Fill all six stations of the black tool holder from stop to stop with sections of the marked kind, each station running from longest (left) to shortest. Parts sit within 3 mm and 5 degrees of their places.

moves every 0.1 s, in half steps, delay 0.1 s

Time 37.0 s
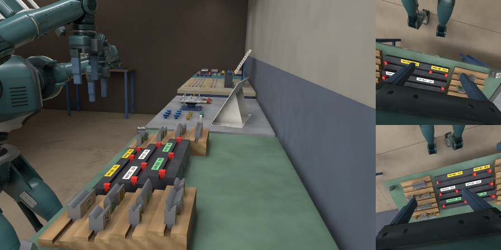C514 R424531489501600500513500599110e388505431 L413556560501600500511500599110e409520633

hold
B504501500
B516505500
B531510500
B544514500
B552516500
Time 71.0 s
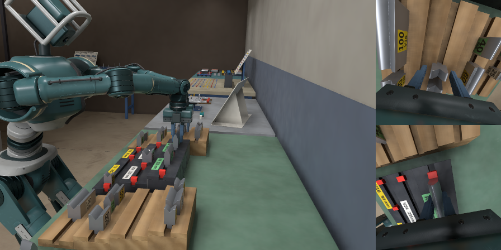C514 R492597557500600500599500487020e447532498 L495603620501600500401501511056e429540659

R500502502
hold
hold
hold
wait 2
R500504502500500500515
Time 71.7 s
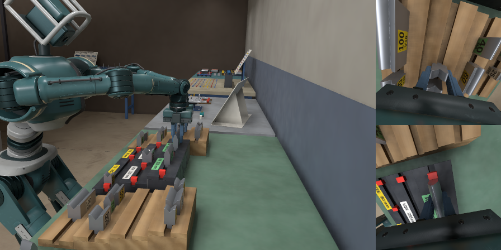C514 R492597557500600500599500487020e446533498 L494603620501600499401501511036e429540659

R500504502500500500510
R500502500
R500498500
R500494500
R500490500 L500498502
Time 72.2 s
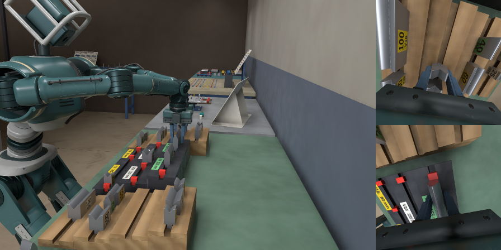C514 R492597557500600500599500487030e446533498 L494603620501600499401501511036e429540659

R500472500 L500488502
R499450498 L499476498
R497436493 L495460478
R493434484 L488454456
R482452455 L481460430
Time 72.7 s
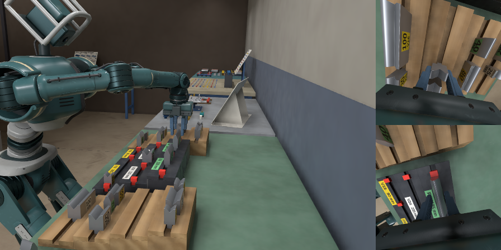C514 R491586556500600500599500487030e446526496 L494597618501600499401501511036e429538658

R470472425500500500516 L474470410e528482478
R465492403e498466387 L470478399
R462502399e492476387 L472480401
R459506396e484484385 L472480401
R459508396e476488392 L472480401
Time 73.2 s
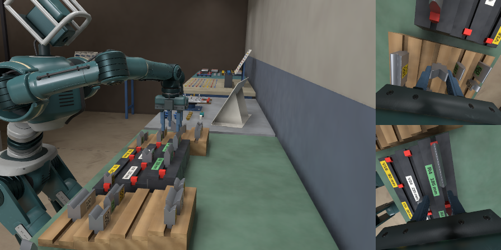C514 R483581535501600500599499487046e445519468 L487591594501600499401501511036e438534651

R459508396e470492399 L471480403
R459508394 L472480401
R461508396 L472480401
R461508396 L472480401
R461508396 L472482401
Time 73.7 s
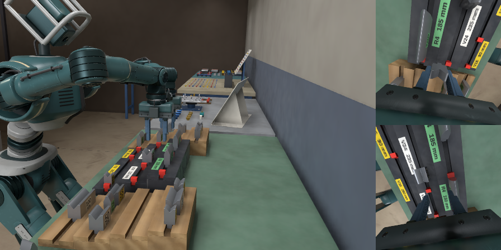C514 R472583508501600500599499487046e434518441 L479586567501600499401501511036e450530636

R461506396 L471482403
R460506398 L471482403
R460506398498500500500e423506424 L472484401
R459508396 L472490399
R459510396 L472498399
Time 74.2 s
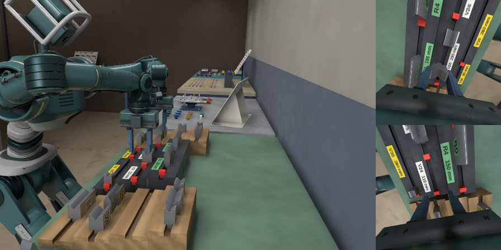C514 R461585481501600500599499487046e414521420 L471582541501600498401501511036e459528614

R462518401 L473514405
R463528405 L474530410
R470542425 L481546434
R480550446 L489552458
R488544471 L496544483
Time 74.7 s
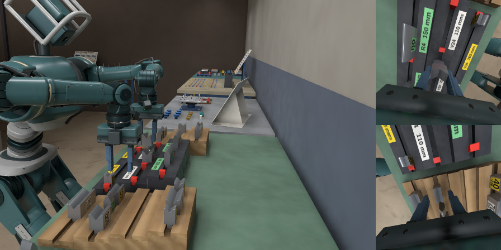C514 R452593458501600500599499487046e395530408 L464589519500600498401501511036e462532595

R494528488 L499528494
R499514498 L498512500
hold
hold
L502498500
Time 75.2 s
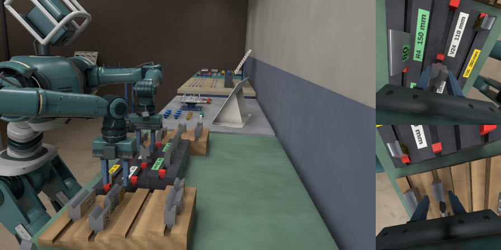C514 R451598455501600500599499487046e394531408 L464594518500600498401501511036e462534594

hold
L500498500
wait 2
R502506500 L500506498500502500500
R502514500 L499514498
R502524500 L499520498
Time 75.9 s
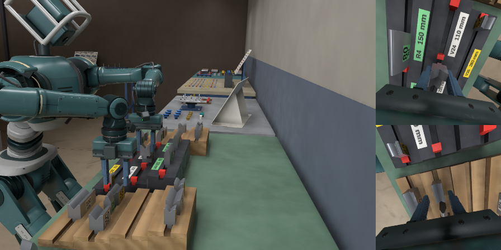C514 R451599455501600499599499487046e395532408 L464595517500600498401501512036e462535594

R502530500e506500501 L499520498
R500532500 L500520498
R500530500 L500518498
R500524500 L500514498
R500518500 L499512498e499498494
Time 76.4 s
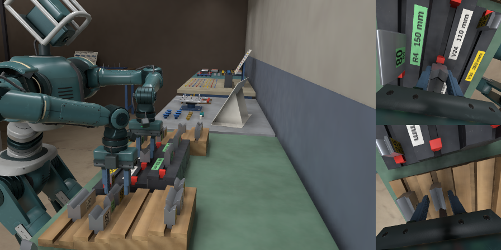C514 R451607456501600499599499487046e397533408 L464600517500600498401501512036e462537593

R500510500 L499510498
R500506500500500500470 L499506496
L499502496
L500502498
L500502498
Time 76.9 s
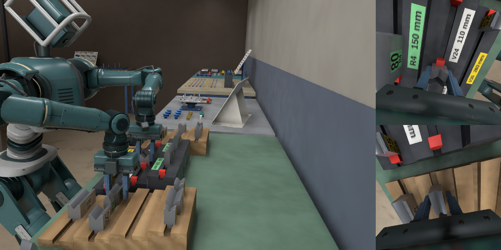C514 R452608456501600499599499487033e397534408 L464603516500600498401501512036e462537592

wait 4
R500502498
hold
hold
L500502498500502500515
L500500498500502500510
R500496498
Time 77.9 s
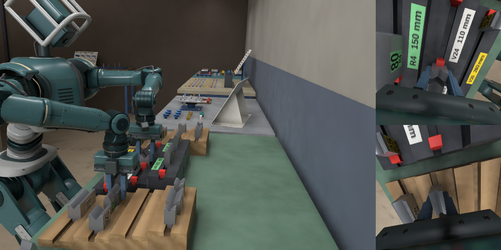C514 R451608456501600499599499487026e397534409 L464603516501600498401501512037e462537592

R500490498 L500498500
R500476502 L500496500
R499460506 L500490502
R500446510 L500470502
R496438516 L499452506
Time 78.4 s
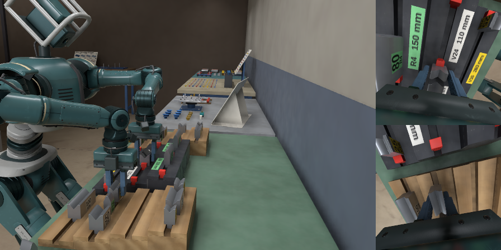C514 R451603456501600499599499487026e396533408 L464601516500600498401501512046e462536592

R493438529 L494448527
R488442540 L489456555500500500494
R486454552 L485476583
R484466560e531472517 L483496601
R483480564 L478508610
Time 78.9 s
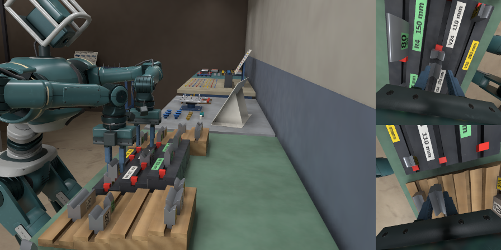C514 R449590466501600499599499487026e400527411 L462591529501600498401501513040e460531609

R483488566 L478512612
R482498568 L478514610
R482504570 L478514612
R483508566 L478514610502500500500
R481512565500498500500e552486539 L479514608e432506599
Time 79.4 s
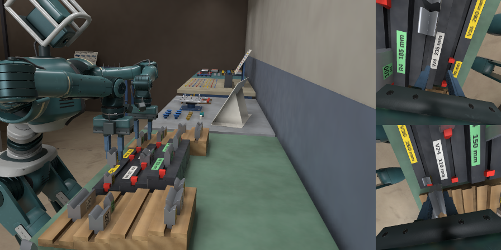C514 R444589483501600499599499487026e413523418 L457594558501600498401501512040e449534638

R482522561e554490543 L481514608e420506596
R485530556e550498542 L480512610
R488536544e543510537 L478512610
R491538531e532512528 L479512606
R494534517 L482510594
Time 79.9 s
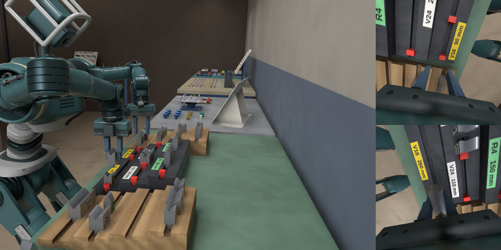C514 R441597497501600499599499488026e425523428 L452597587502600498401502512040e424537662

R498530510 L485510583
R499518504 L489506557
R500512500 L494504536
R500504500 L498502516
hold
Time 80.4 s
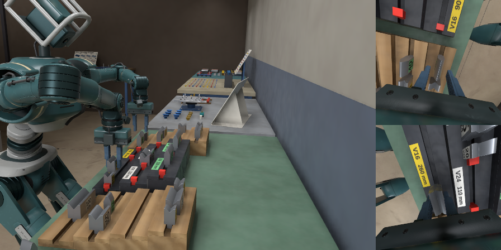C514 R440603499501600499599499488026e427526430 L449599603501600499401502513040e409540669

hold
hold
hold
R499502498 L498508501
R499508496500502502500 L498518501500498500500
R499514496 L498528500
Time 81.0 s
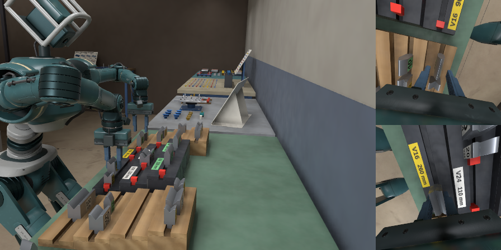C514 R440604499501600499599499488026e427526430 L449601604501600499401501512040e409540669

R499518498 L498536500
R499518498 L498540501
R500516500 L500538500
R500514500 L500532500
R500512498 L500522500
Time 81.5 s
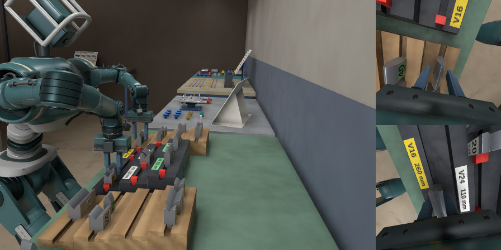C514 R440609499500600499599500487026e428530430 L448611604501600499401501512040e410542669

R499508498 L500512500
R499504496 L500508500502500500460
R499502496
R499502496502500500500
hold
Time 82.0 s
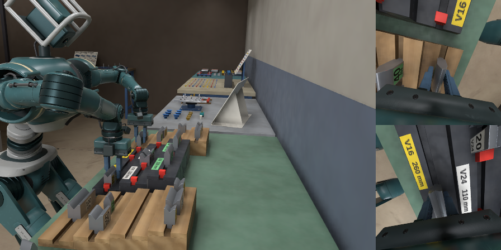C514 R440611498500600500599500487026e427531429 L448613604501600500401501512020e411542668

hold
R499504498500500500514 L500488500
R499502498500500500510 L500472498
L506446491
R499500498 L511422480
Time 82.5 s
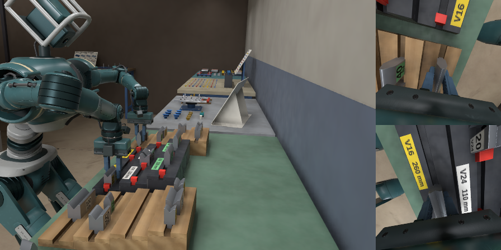C514 R440611498501600500599499487026e427531429 L448609604501600500401501511020e410542668

R499498498 L520412466
R499490498 L530416452e560464473
R500470500 L537426437e580460457
R501452494 L544438428e586466448
R505444470 L547452423e584468442
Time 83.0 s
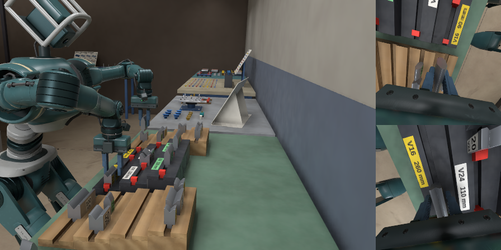C514 R440607497500600500599500487036e426530428 L455589592501600500401501512020e422535663

R505446442500500500520 L550460417
R507460415 L549468413
R511476400 L552472411
R511488392e403512442 L554478412
R511490392 L551482413
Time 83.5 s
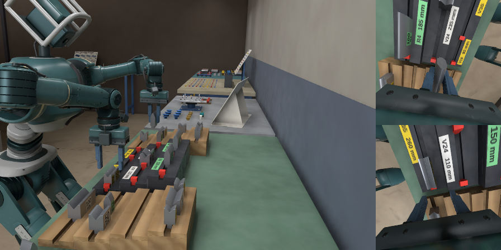C514 R442597478500600500599500487056e409527415 L468580569500600500401500512020e444528644

R511490390 L551482413
R512492388 L554482412
R514492388 L554484412e536486408
R513492390 L553492414e530492408
R511492392 L549506423e524502413
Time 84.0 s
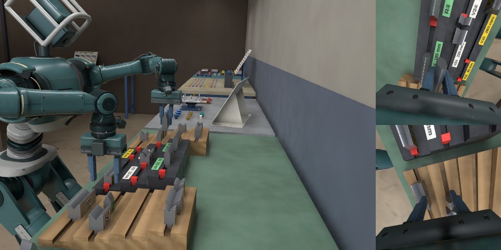C514 R445594446500600501599500487056e383534405 L483577544500600500401500512020e458525615

R511494392 L540526433e517510428
R510506404498500500500 L526544461
R510518424 L514552485
R505524454 L504544499
R503524480 L501530502
